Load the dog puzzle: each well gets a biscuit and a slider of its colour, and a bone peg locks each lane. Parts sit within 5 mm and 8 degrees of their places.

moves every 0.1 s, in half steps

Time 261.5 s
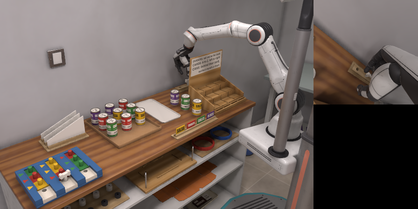C526 R546668704528596505443512581027t522533676i522601678m509562605r486557594l470555585e626583607

R559500600485498543500
R561504598485498541500
R563508600485498541500
R563514600485498541500
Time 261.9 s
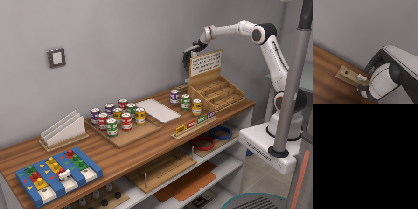C526 R558670728495600492438504579026t522533676i522601678m509562605r486557594l470555585e635586619

R565524606483496543500
R563534600481494541500
R554546585483494539500
R540552563486496533500
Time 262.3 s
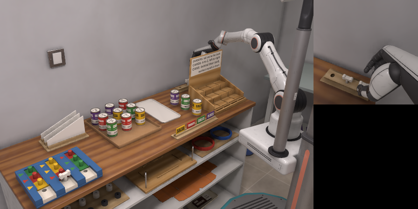C526 R569678748469592478435497576026t522533676i522601678m509562605r486557594l470555585e642602640

R520550535490498525500
R507540514495498516500
R500532502499500508500
R498518496
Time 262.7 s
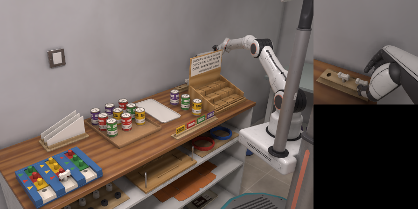C526 R570686751460588473434493575026t522533676i522601678m509562605r486557594l470555585e645612648

hold
R500500498
hold
hold
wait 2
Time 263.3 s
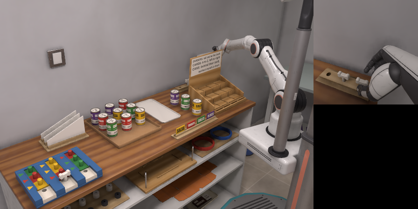C526 R570687751460588474435493575026t522533676i522601678m509562605r486557594l470555585e645612648

R500498494
hold
hold
hold
R500506498t500501500i500499500
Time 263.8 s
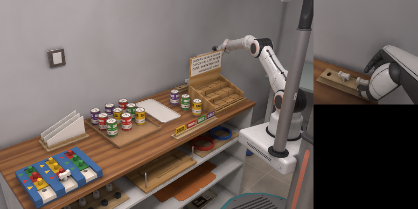C526 R570687750460588474435493575026t522533676i522601678m509562605r486557594l470555585e645611647

R498514498t500504500i500496500
R500520498
R500518498i500496500
R502514498t499503500i499496500
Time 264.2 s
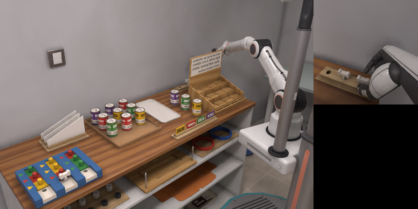C526 R570690750461588474435493575022t522537676i522598678m509562605r486557594l470555585e644612648

R500512498i499496500
R502508498t500503500i500495500
R502506498t500503500i500495500
Ri500495500
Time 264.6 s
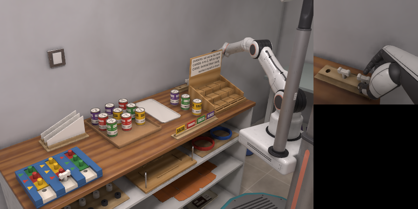C526 R570693750460588474435493575015t521540676i522592678m509562605r486557594l470555585e644613648

Rt500503500i500495500
Rt500503500i500495500
Rt500503500i501494500
Rt500503500i501494500
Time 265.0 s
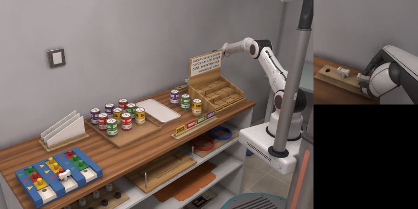C526 R570693750460588474435493575009t521544676i522586678m509562605r486557594l470555585e644613648

Rt500503500i501494500
Rt500503500i500494500
Rt500503500i500494500
Rt500504500i500499499
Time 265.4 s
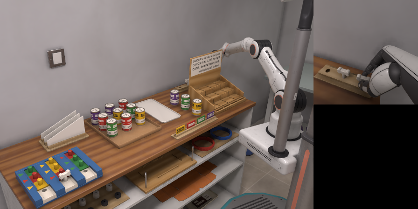C526 R570693750460588474435493575003t522546676i523580679m509562605r486557594l470555585e644613648

R500496498t500502500i501496499
R500492498t500505498i501493497m500500497r500501497l500500498
R500484498t501508497i502489496m500499495r500500496l501500496
R502476498t501509497r500500496
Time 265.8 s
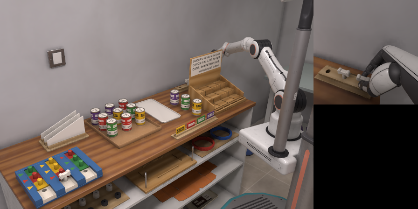C526 R570692750460588474435493575002t521547676i523578678m509562604r486557592l470555584e644613648

R502470498t501510497m500500495r500500496l501501496
R502472498i501492498m500500495r500500496l501501496
R500476498r500500496
R500486498t501509498i501491497m500500496r500501496l500501497
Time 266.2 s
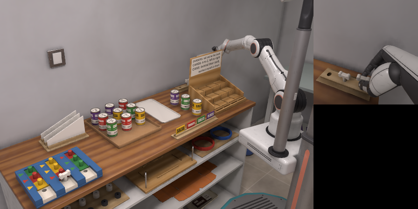C526 R570687750460588474435493576001t522547676i523578678m509562597r486557587l471556578e645611647

Rm500500496r500501496l500501497
hold
Rm500500496r499501497l500501497
hold
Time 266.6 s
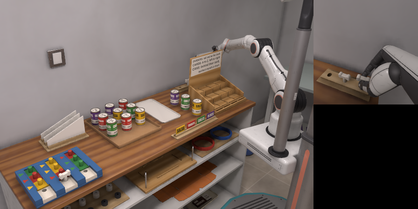C526 R570686750460588474435493575001t521547676i523578678m509562593r486558582l470558574e645611647

R497488490m500501497r499502498l500501498
R491474481500500498500
R480460467498498496500m500502498r500502499l500501499
R467452454495496492500
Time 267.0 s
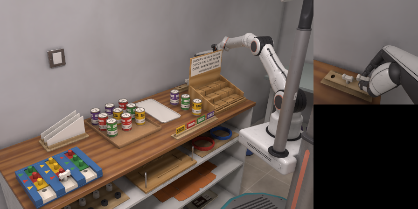C526 R568683748461588474435494576002t521547676i523578678m509563590r486560580l469559573e644607644

R452444435493494488500
R438438418491492485500
R432442410491492485500
R426450407491494485500
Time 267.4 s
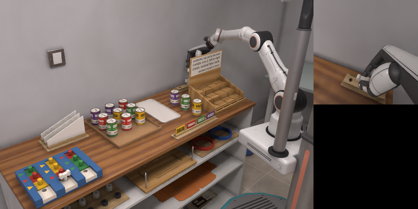C526 R555670730471590466431505572003t521547676i523578678m509565589r486560580l469559572e638598635

R426460407493494484500
R424466405491492487500
R425472403491492487500
R425476403491494489500
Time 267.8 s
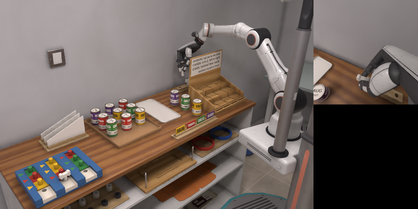C526 R539663709483590460429517569003t521547676i523578678m509565589r486560580l469559572e631593626

R425478399493494488500
R425482397493496488500
R425484397493496490500
R427488397493496492500
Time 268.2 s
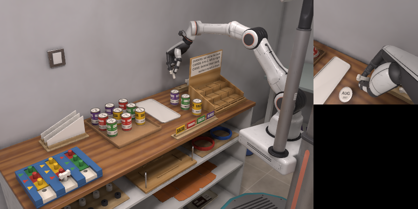C526 R523659687492589456429526565003t521547676i523578678m509565589r486560580l469559572e624591618

R431488398495496492500
R431490394496496494500
R433492394496496496500
R437494396496498496500
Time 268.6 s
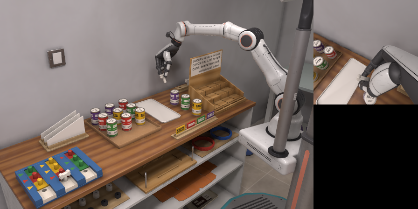C526 R508658664498588453429532563003t521547676i523578678m509565589r486560580l469559572e617590611

R439494394496498496500
R441496392
R443498390498500500500
R442496388t502510497r499501499
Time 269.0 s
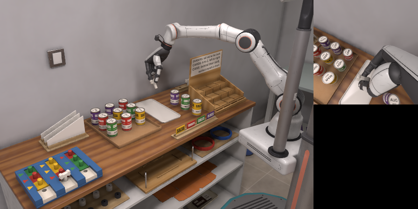C526 R494657640500587451429535562003t521547676i523578678m509565589r486560580l469559572e612590603

R447498389
R448500387
R450500387500502504500
R452500385500502506500
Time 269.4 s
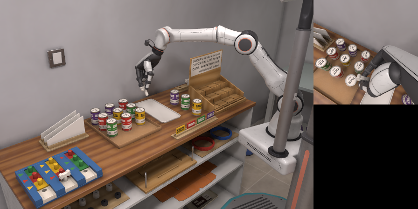C526 R482658616499587451429534562002t522547676i523578678m509565589r485561579l469560572e608590594

R456500381503502508500
R458502384503504508500
R460502382503504510500
R462502378503504510500
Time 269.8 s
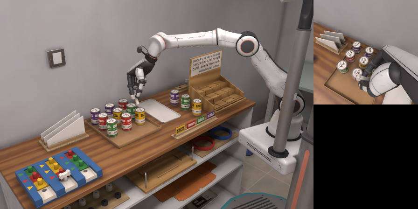C526 R473658594495588453429530564002t522547676i523578678m509565589r485561579l469560572e606589584

R468502378505504510500
R470502380505506512500
R472504376505506514500
R474504377505504514500
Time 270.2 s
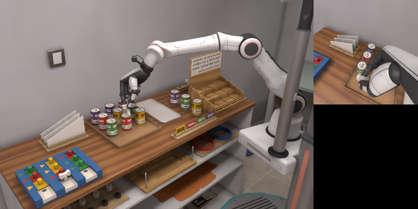C526 R464660564485589457430521568002t522547676i523578678m509565589r485561579l469560572e605589573

R476508377507506514500
R478510377507506514500
R478512375507506514500
R474514381507506516500
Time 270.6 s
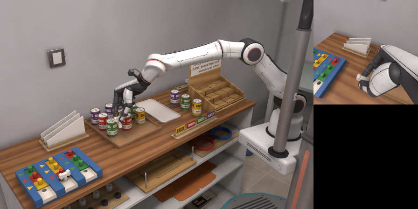C526 R458662537475590463431511572002t522547676i523578678m509565589r485561579l469560572e602593561

R471520394505506516500
R468524406505506514500
R470524436503504510500
R473522462503502508500
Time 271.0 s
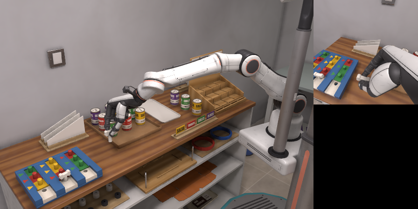C526 R452667519467589468434502575002t522547676i523578678m509565589r485561579l469560572e596602550

R477516481
R483510489
R492504497
hold
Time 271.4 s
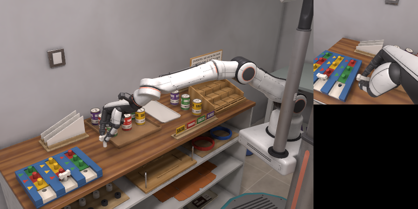C526 R447671514464588469434500575002t522547676i523578678m509565589r485561579l469560572e593608548

hold
R502498502
B500501500
Ri501492498 B498506500
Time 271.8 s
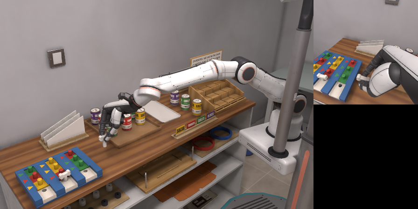C526 R447670514464588469434500575002t522547676i523578678m509565589r485561579l469560572e593608548

B495517500
B491529500
B488540500
B486549499
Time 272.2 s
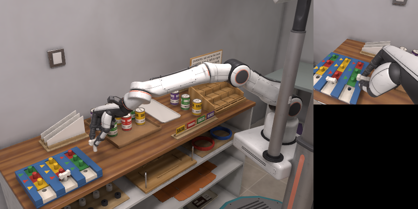C526 R436671504464588469434500575002t522548676i523579679m509564589r485561579l469560572e584608539

B484555499
B482560500
B481562500
B482561500
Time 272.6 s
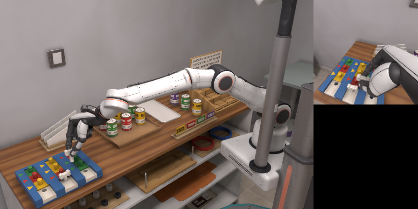C526 R415671486464588469434500575002t522548676i523579679m509564589r485561579l469560572e564608522

B483558499
B485551499
B487544500
B490535500
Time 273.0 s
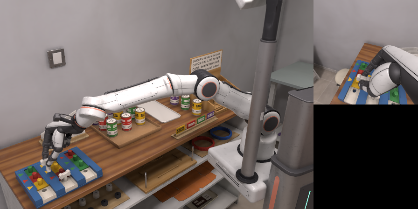C526 R399671472464588469434500575002t522548676i523579679m509564589r485561579l469560572e546608506

B493525500
B496513500
hold
hold
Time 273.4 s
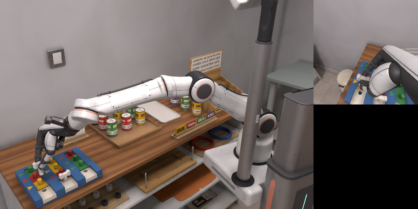C526 R395670468464588469434500575002t522548676i523579679m509564589r485561579l469560572e541608501

hold
hold
hold
hold
hold
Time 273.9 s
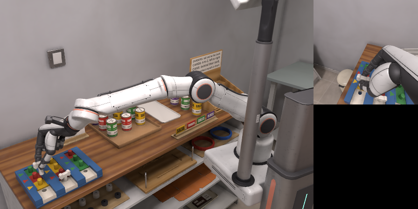C526 R395671468464588469434500575002t522548676i523579679m509564589r485561579l469560572e541608501

R502510498
R504522494
R503540490502500502500
R503546490506502504500
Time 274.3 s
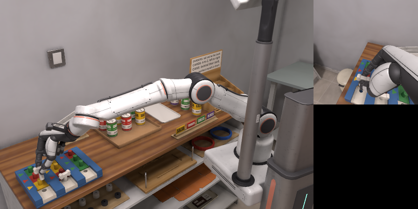C526 R395675467464588469434499575002t522548676i523579679m509564589r485561579l469560572e541609501

R504546494506502504500
R504538498504500504500
R502528500
R502520502
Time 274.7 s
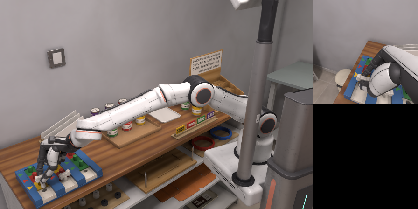C526 R395685466462588473435495575002t522548676i523579679m509564589r485561579l469560572e540611499

R502508502
hold
hold
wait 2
R504500502
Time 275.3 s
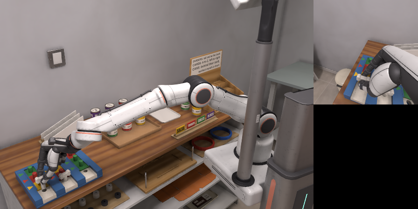C526 R395686466462588473434495575002t522548676i523579679m509564589r485561579l469560572e540611499

R504500504
Rt500509498
hold
hold
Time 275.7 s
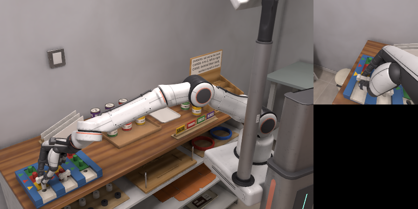C526 R395686467462588473434495575002t521548676i523579679m509564589r485561579l469560572e540611499

R502504502502502502500
R502510500502502504500
R502514500
R502514500
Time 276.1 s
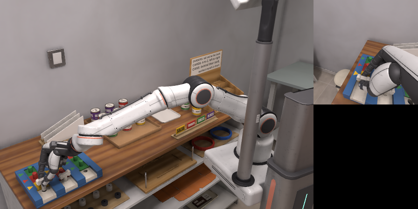C526 R395689467460588474435493576002t521548676i523579679m509564589r485561579l469560572e540612498

R502514502
R502518502
R502524502
R502526502
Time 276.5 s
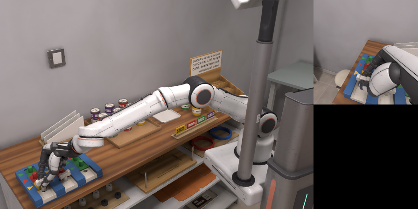C526 R395690466459587474435493576003t523547676i523578679m509564589r485561579l469560572e540612498

R502526504
R502516504
hold
hold
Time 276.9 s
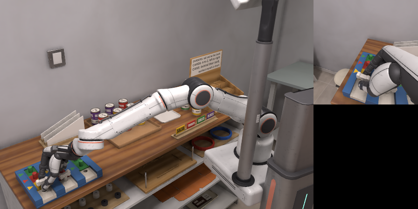C526 R395692467460588474435493576003t522547676i523579679m509564589r485561579l469560572e539613498

R502500502
R502496502
R502492502500496500500
R502490502498490500500t501507498i501494498
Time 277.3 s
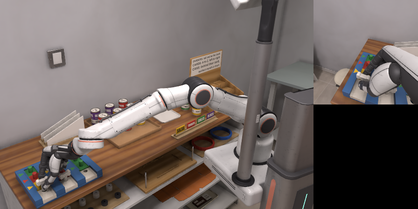C526 R395692467461588473434493574003t521547676i523579679m509564589r485561579l469560572e539612498

R502490502498488500500t501505499i501496499m500499502r500500501l501499501
R504494502498488498500i501495498m500499503r500499502l501499502
R504498502m500499504r500499503l501499503
Rt500505499m500499503r500499503l501499503
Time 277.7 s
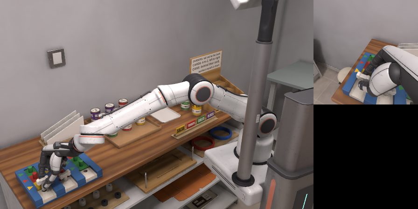C526 R396691466463588470429495570003t522546677i523580679m509563592r486560582l469558575e540610501

Ri500495499m500499503
hold
hold
R502498500
R502500500
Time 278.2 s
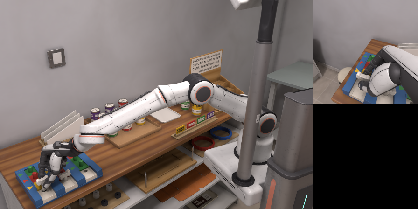C526 R396691466463588470429495570003t521547677i523580679m509562595r486559584l469558576e540610501

R502502500
R502504500
R502504500
R502504502
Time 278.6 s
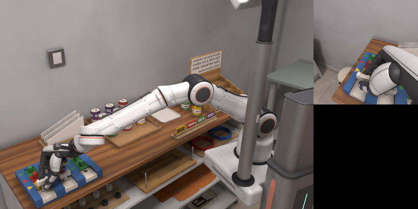C526 R396692466463588470429494570003t521547677i523580679m509562595r486559584l469558576e540611500

R502504502
R502504502
R502502502
R502502502
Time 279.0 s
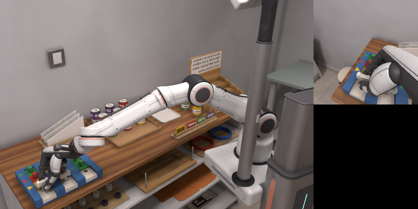C526 R396693466463588470429494570003t521547677i523580679m509562595r486559584l469558576e540611500

hold
hold
hold
Rt500502499i500498499
